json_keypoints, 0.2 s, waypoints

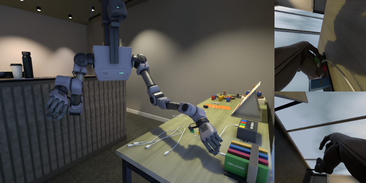R 509 -346 1030, 46 -50 -73, 84 51 18, 16, tips 16 25 108, 23 68 109, 5 44 74, -11 40 66, -27 38 59. L 725 348 859, 63 35 -69, -58 80 -13, 0, tips 16 -39 109, 21 -50 110, 5 -45 63, -12 -43 55, -28 -40 51. Base. Camera 1140 -195 1239, -93 33 -16, 34 94 0
{"right": {"points": [454.1, -286.2, 1117.5, 494.4, -355.5, 1026.4, 524.5, -337.1, 1032.8], "thumb": [15.5, 24.9, 108.3], "index": [22.8, 67.9, 109.5], "middle": [5.0, 43.6, 74.4], "ring": [-11.3, 39.7, 66.0], "little": [-27.1, 38.0, 59.4]}, "left": {"points": [648.6, 306.1, 941.5, 718.9, 355.8, 857.3, 730.5, 339.7, 859.9], "thumb": [15.7, -39.0, 108.6], "index": [21.1, -50.2, 109.8], "middle": [5.0, -44.6, 62.7], "ring": [-11.8, -43.4, 55.4], "little": [-27.7, -40.1, 51.1]}, "base": [0.0, 0.0, 0.000]}

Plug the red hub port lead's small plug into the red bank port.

{"right": {"points": [454.1, -286.2, 1117.6, 494.6, -355.4, 1026.5, 524.4, -337.2, 1032.9], "thumb": [15.4, 24.3, 108.4], "index": [22.6, 67.5, 109.8], "middle": [5.0, 42.8, 74.6], "ring": [-11.2, 40.1, 66.5], "little": [-26.7, 37.7, 59.9]}, "left": {"points": [649.3, 306.6, 941.8, 717.8, 357.5, 856.6, 731.8, 338.1, 859.7], "thumb": [15.6, -29.8, 108.8], "index": [22.1, -62.4, 109.9], "middle": [5.0, -44.3, 70.3], "ring": [-11.8, -40.4, 61.4], "little": [-26.9, -38.8, 56.5]}, "base": [-0.3, 0.1, 0.000]}
